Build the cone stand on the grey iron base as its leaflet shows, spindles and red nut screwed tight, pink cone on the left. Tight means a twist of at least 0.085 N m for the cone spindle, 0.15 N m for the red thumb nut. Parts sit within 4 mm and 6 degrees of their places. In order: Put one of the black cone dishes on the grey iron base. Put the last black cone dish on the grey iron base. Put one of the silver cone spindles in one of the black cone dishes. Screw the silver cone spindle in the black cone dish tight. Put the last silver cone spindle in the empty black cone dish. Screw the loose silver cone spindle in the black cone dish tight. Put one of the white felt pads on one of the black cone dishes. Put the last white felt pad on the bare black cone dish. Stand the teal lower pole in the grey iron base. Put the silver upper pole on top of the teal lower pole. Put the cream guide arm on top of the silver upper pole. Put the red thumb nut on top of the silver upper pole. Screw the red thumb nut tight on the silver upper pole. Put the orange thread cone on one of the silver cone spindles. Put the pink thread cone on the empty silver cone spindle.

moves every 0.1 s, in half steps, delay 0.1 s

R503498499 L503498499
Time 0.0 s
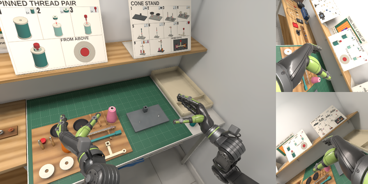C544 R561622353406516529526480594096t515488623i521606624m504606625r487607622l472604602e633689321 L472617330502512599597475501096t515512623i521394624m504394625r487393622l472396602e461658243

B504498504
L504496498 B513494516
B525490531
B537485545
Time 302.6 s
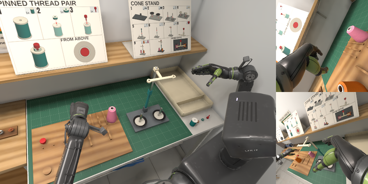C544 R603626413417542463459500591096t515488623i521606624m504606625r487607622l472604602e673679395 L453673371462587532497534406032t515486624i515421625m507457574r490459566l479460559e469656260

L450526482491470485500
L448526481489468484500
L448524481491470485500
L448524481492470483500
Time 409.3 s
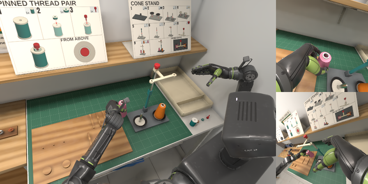C544 R603626413417542463459500591096t515488623i521606624m504606625r487607622l472604602e673679395 L507683401549567557575501434029t515485624i516428626m507455563r490457556l478459551e473669289

L586450491500502500500e512494555
L585456493e518496561
L574472496500502500500e519500555
L557492496
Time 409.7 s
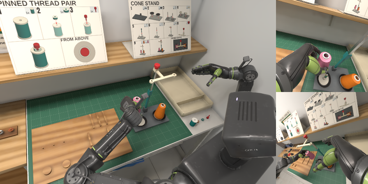C544 R603626413417542463459500591096t515488623i521606624m504606625r487607622l472604602e673679395 L526672400549567556575501434029t515485624i516428626m507455563r490457556l478459551e475668301

L533512497500502500500
L514522497500502500500
hold
L499502497
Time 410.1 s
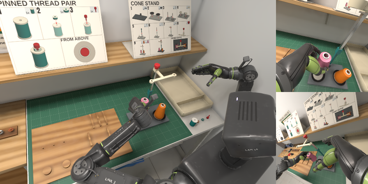C544 R603626414417542463459500591096t515488623i521606624m504606625r487607622l472604602e673679395 L535674400549567556574501433029t515485624i516428626m507455563r490457556l478459551e479670306

hold
hold
Lt503478496
L500498496
L499504494
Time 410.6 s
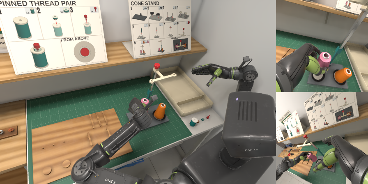C544 R603626413417542463459500591096t515488623i521606624m504606625r487607622l472604602e673679395 L535674400550567555574501433029t515485624i516428626m507455563r490457556l478459551e479670306

L498510496
L499510497
L499510497
L499510497
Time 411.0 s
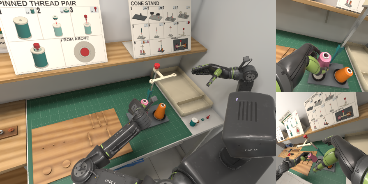C544 R603626413417542463459500591096t515488623i521606624m504606625r487607622l472604602e673679395 L535676399550567555574500433029t516485624i516428626m507455563r490457556l478459551e479672305

L499510497
L499512497
L499514497
L499522497
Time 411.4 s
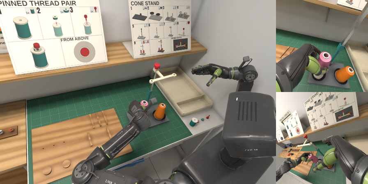C544 R603626413417542463459500591096t515488623i521606624m504606625r487607622l472604602e673679395 L535679400550567555574501433029t516485624i516428626m507455563r490457556l478459551e479673304

L499532497e502512489
L499538497e503514488
L499538497e506518487
L500538496e507518485
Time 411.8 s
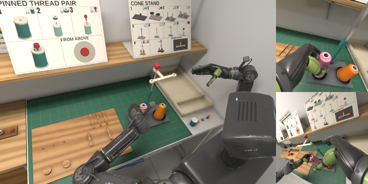C544 R603626413417542463459500591096t515488623i521606624m504606625r487607622l472604602e673679395 L535686400550567555574501433029t516485624i516428626m507455563r490457556l478459551e480676301

L499536497
L499528497
L499518497
L499512497
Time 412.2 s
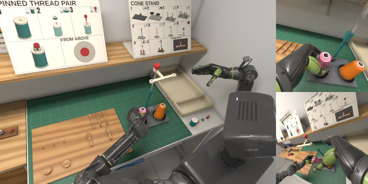C544 R603626413417542463459500591096t515488623i521606624m504606625r487607622l472604602e673679395 L535695400550567555574501433029t516485624i516428626m507455563r490457556l478459551e481680299

L499510497
hold
hold
hold
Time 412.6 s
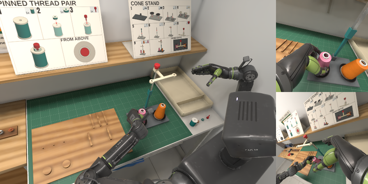C544 R603626414417542463459500591096t515488623i521606624m504606625r487607622l472604602e673679395 L534697400550567555574501433029t516485624i516428626m507455563r490457556l478459551e482681298

L499498497
hold
L499500497
L499502497
L499502497
hold
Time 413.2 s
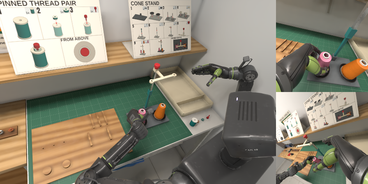C544 R603626413417542463459500591096t515488623i521606624m504606625r487607622l472604602e673679395 L534698400550567556574501433029t516485624i516428626m507455563r490457556l478459551e482682298

hold
Lt501489499i500511498
L498500496t499500500i499500500
Lt500502500i500498500
Lt500504500i501496500
Lt500509500i501488500m500501503r500501502l500501502
Lt499514499i500482499m500501506r500504503l500501504
Lt499507500i499487500r500501505l500501503
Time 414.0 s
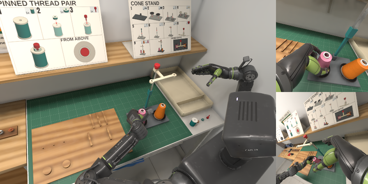C544 R603626413417542463459500591096t515488623i521606624m504606625r487607622l472604602e673679395 L534698399550567555574501433037t517490625i517422626m507455563r490457556l478459552e482682297

Lt499502500i499495500m500500506r500501503l501502503
Lm500500505r500499505l501502503
Lm500501505r500501505
Lr500501505
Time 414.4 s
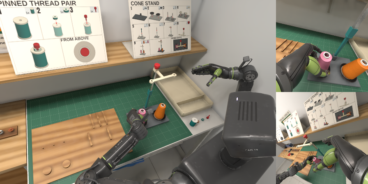C544 R603626414417542463459500591096t515488623i521606624m504606625r487607622l472604602e673679395 L534698400550567555574501433050t515497624i516409626m507456571r490459561l479461556e482682297

Lr500500502l500500502
L497494493r500500501
L491488487
L484482480l500499501
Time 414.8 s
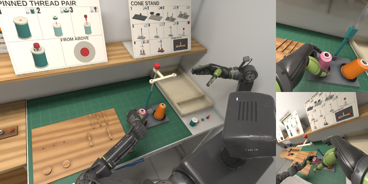C544 R603626414417542463459500591096t515488623i521606624m504606625r487607622l472604602e673679395 L534698399550567555574501433049t515497625i516409626m507457574r490460566l478462559e482682297

L479476474
L476464470499496502500
L475446469498492503500e477466492
L479426474494492506500e477452514
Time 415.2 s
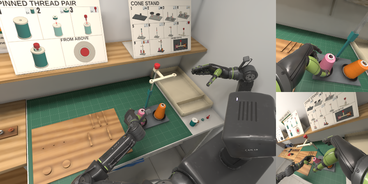C544 R603626413417542463459500591096t515488623i521606624m504606625r487607622l472604602e673679395 L530692394548567556575501434049t515497625i516410626m507457574r490460566l478461560e479678293

L488410482488492511500e481442540
L495402490483498515500e489428562
L499400497475506520500e493412574
L505400503473512523500
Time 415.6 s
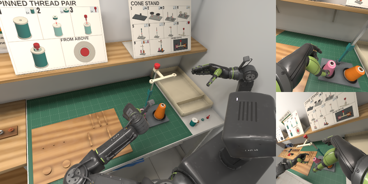C544 R603626413417542463459500591096t515488623i521606624m504606625r487607622l472604602e673679395 L526674390540575553578502438049t515497625i516410626m507457574r490460566l478461560e474666300

L510398507476516523500
L511402509479520522500
L511404512481524521500
L512410515483526520500
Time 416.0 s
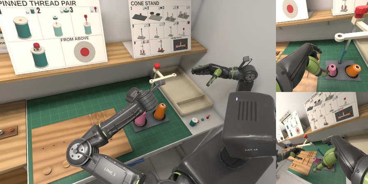C544 R603626414417542463459500591096t515488623i521606624m504606625r487607622l472604602e673679395 L528653392531589533570502429049t515497625i516410626m507457574r490460566l478461560e476646315

L511416516486528517500
L512422518490530515500
L513428520491532513500
L515432521494534513500e528446523
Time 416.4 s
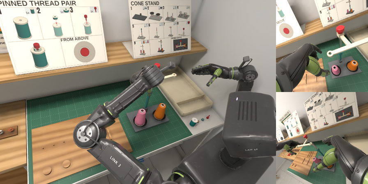C544 R603626413417542463459500591096t515488623i521606624m504606625r487607622l472604602e673679395 L530635395524596517553502415049t515497625i516410626m507457574r490460566l478461560e482630324

L515436524495534511500
L516442527496534509500
L518446528498534511500
L518450531499534509500e534450514
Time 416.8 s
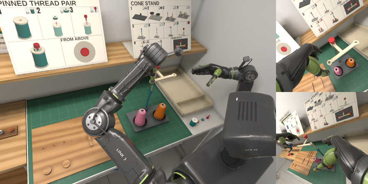C544 R603626413417542463459500591096t515488623i521606624m504606625r487607622l472604602e673679395 L534621401518598506529501404049t515497625i516410626m507457574r490460566l478461560e489619329

L519454534499534509500e537450512
L519458536499534509500
L523462538499534509500
L524470544502536508500
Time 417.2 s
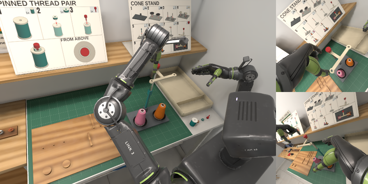C544 R603626413417542463459500591096t515488623i521606624m504606625r487607622l472604602e673679395 L538611409512599500502500400049t515497625i516410626m507457574r490460566l478461560e498609334

L526482548503536509500e564470527
L522496543503530509500e556470520
L515510531503522509500e537482512
L510518518503516507500e519494507
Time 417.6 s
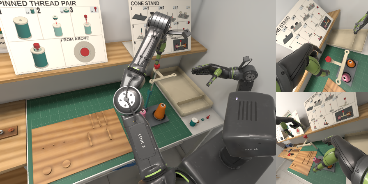C544 R603626414417542463459500591096t515488623i521606624m504606625r487607622l472604602e673679395 L543607419505600498476500403049t515497625i516410626m507457574r490460566l478461560e512603339

L505518508504512505500e504500505
L500514500502508504500e497506501
L499508497e499504502
hold
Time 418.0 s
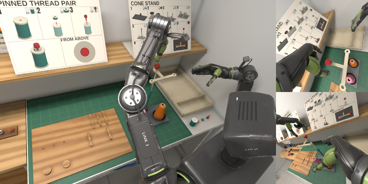C544 R603626413417542463459500591096t515488623i521606624m504606625r487607622l472604602e673679395 L545611423500600500466500406049t515497625i516410626m507457574r490460566l478461560e513602340

hold
hold
L498506496t500489500i500511500
L499516494e488506497
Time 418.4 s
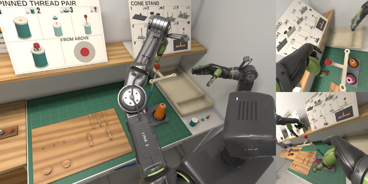C544 R603626413417542463459500591096t515488623i521606624m504606625r487607622l472604602e673679395 L545612423500600500466500406048t515497625i516410626m507457574r490460566l478461560e513603340

L500524496t500489500i500510500e484504492
L502528497501500498500t500497500i500503500e482510495
L500524496t501485498i501515498m500500498r500500498l501500498
L500518496t500500499i500503500m499500500r500500501l501500500
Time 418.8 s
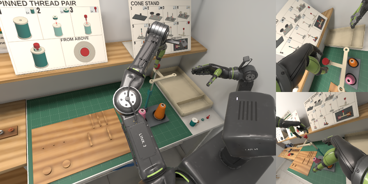C544 R603626413417542463459500591096t515488623i521606624m504606625r487607622l472604602e673679395 L545618423500600500467500406031t515485625i516422626m507457574r490460566l478461560e509604339

L500512496t501486498i501515497m500500499r500500499l501500499
L500508496t499505501i499493501m500500501r500500501l500500501
L499504497
hold
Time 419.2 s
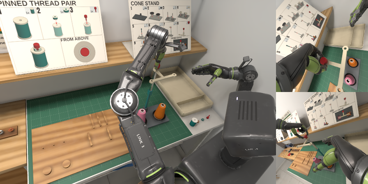C544 R603626413417542463459500591096t515488623i521606624m504606625r487607622l472604602e673679395 L545621422501600500467500406020t516478624i516429625m506457573r490460565l479461559e507606339

hold
L500498496
Lt500492500i500508500
Lt500486500i500514500
Lt500486500i500514500
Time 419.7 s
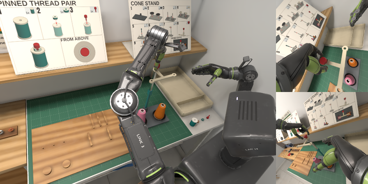C544 R603626413417542463459500591096t515488623i521606624m504606625r487607622l472604602e673679395 L545621423501600500467500406022t515479625i515427626m506457574r490460566l479461560e507607339

Lt500489499i500508499
Lt501498499i501506498
Lt501494498i501510497m500500498r500500498l500500498
Lt501493498i501511497m500500497r500500497l501500497
Lt501490498m500500497
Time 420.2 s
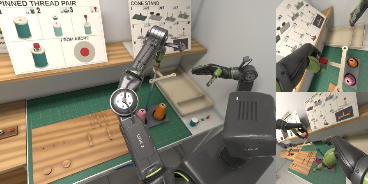C544 R603626414417542463459500591096t515488623i521606624m504606625r487607622l472604602e673679395 L545621423501600500467500406014t515474625i515434626m507457573r490460565l479461559e507607339

Lt500491498m500500497r500500497l501499497
Lm500500497r500500497
hold
Lt501491498m500500497r500500497l500500498
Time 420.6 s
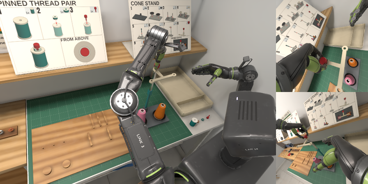C544 R603626413417542463459500591096t515488623i521606624m504606625r487607622l472604602e673679395 L545621422501600500467500406013t515474625i515434626m507456569r490460561l479460555e507607339

L499496497502504501500
L499496497502508501500m500500497r500499498l500499498
L500498496501510498500
L499498494501510498500
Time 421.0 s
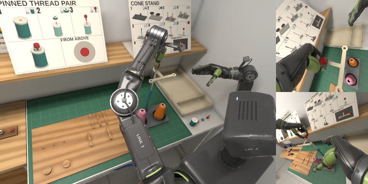C544 R603626413417542463459500591096t515488623i521606624m504606625r487607622l472604602e673679395 L545621423500600501463501407013t515474625i515434626m507456566r490459559l479459553e507607339

L498496496500506500500m500499499r499499499
hold
hold
hold
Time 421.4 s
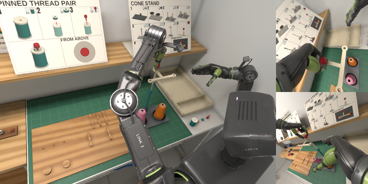C544 R603626414417542463459500591096t515488623i521606624m504606625r487607622l472604602e673679395 L545621423501600500459501409014t515474625i515434626m507456564r490458558l479459553e507607339

Lt500493499i501507499
Lt500498500i500502500
Lt500501500i500499500
Lt500503500i500497500
Lt500505500i500495500
Lt500516499i500484499m500500502r500500502l500502502
Lt500512499i500487499m500501507l500501504
Lm500501507r500501506l500501503
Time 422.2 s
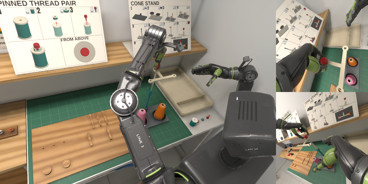C544 R603626413417542463459500591096t515488623i521606624m504606625r487607622l472604602e673679395 L545621423501600501459501409025t515481625i515426626m507455565r490459558l479459553e507607339

Lm499500506
Lm499500504r500501505l500500502
Lr500500502
Lr500500502
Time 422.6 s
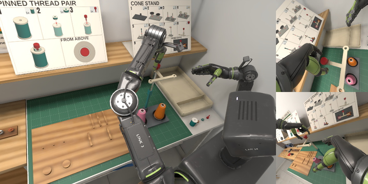C544 R603626413417542463459500591096t515488623i521606624m504606625r487607622l472604602e673679395 L545621423501600501459501409037t515489624i515418625m506456573r490460564l478460556e507607339

Ll501500502
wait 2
L502498494l500501501
L503498492
hold
